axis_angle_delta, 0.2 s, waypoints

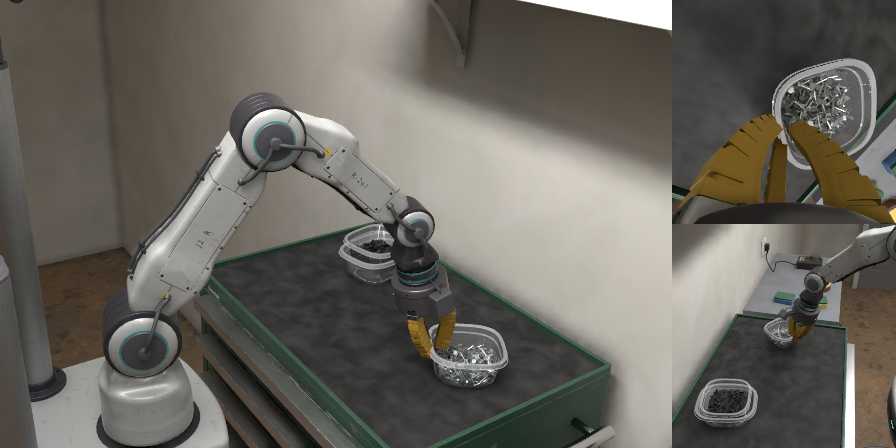R 504 -131 46, 24 -7 -97, 81 -54 24, 7. Camera -234 -910 754, 51 75 -42, 83 -55 3

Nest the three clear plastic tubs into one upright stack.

position: 0.0 -0.2 1.2; rotation: -0.39 -0.75 0.53 5.3; gripper: 0.5
